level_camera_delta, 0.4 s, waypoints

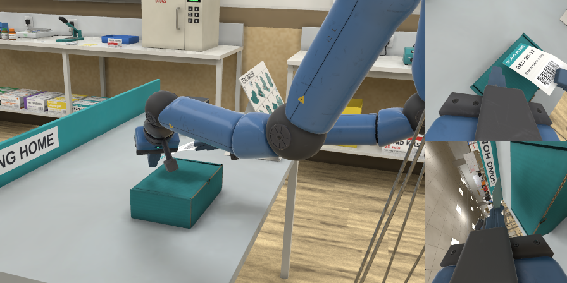R -24 385 1149, -98 20 1, 20 98 -7, 0. L -137 411 1106, -18 74 64, 96 0 28, 0. Base. Camera 546, 1 31 95, 100 -2 0

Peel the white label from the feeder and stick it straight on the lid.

R502540503500500500499 L514511534 B500500500
